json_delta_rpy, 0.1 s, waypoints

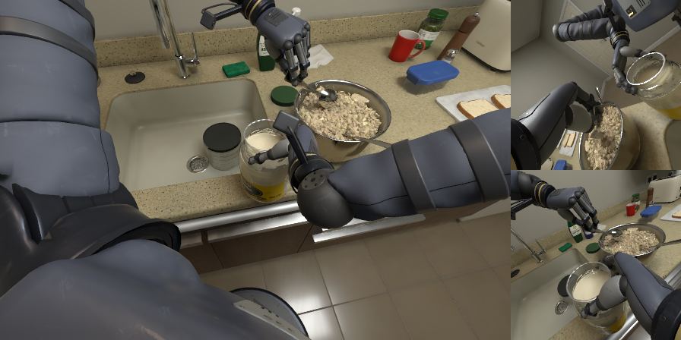R 390 188 1073, 9 78 -62, 99 -10 2, 88, tips 12 -7 124, 20 95 126, 4 99 125, -12 102 123, -27 92 108. L 533 214 1138, 9 -44 -89, 37 85 -38, 0, tips 14 -40 123, 23 -52 125, 5 -51 125, -10 -43 56, -22 -42 51. Camera 111 39 1427, 48 32 -82, 55 -83 0

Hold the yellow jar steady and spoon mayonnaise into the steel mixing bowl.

{"right": {"position": {"x": -0.7, "y": 1.1, "z": 0.9}, "rotation": {"roll": 0.1, "pitch": -0.2, "yaw": 0.0}, "grip": 0.77, "thumb": {"thumb_x": 4.3, "thumb_y": 41.5, "thumb_z": 1.4}, "index": {"index_x": 0.3, "index_y": -21.4, "index_z": 0.2}, "middle": {"middle_x": 0.0, "middle_y": -16.1, "middle_z": -0.6}, "ring": {"ring_x": 0.0, "ring_y": -2.1, "ring_z": 0.3}, "little": {"little_x": 0.0, "little_y": -0.6, "little_z": 1.0}}, "left": {"position": {"x": -0.8, "y": 0.3, "z": 0.8}, "rotation": {"roll": -0.1, "pitch": -0.1, "yaw": 0.0}, "thumb": {"thumb_x": -0.7, "thumb_y": -31.6, "thumb_z": -16.6}, "index": {"index_x": -3.2, "index_y": 15.7, "index_z": -7.4}, "middle": {"middle_x": -0.8, "middle_y": 20.2, "middle_z": -13.4}, "ring": {"ring_x": -0.4, "ring_y": 0.5, "ring_z": 0.3}, "little": {"little_x": 0.4, "little_y": 0.0, "little_z": 0.1}}}
